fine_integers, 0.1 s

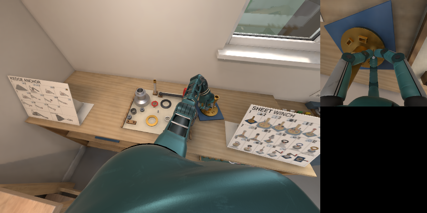R 403 -482 53, -7 -24 -97, 87 46 -17, 5, tips 0 -10 152, 9 5 152, -10 6 152. Base. Camera 97 -24 705, 53 -19 -83, -33 -94 0
40310,-48152,5279,15557,26306,-3715,469,0,-958,15219,926,534,15245,-1009,583,15211,0,0,0

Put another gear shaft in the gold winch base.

40320,-48145,5122,15554,26304,-3701,0,0,-661,15088,694,316,15105,-710,183,15005,1,0,-1
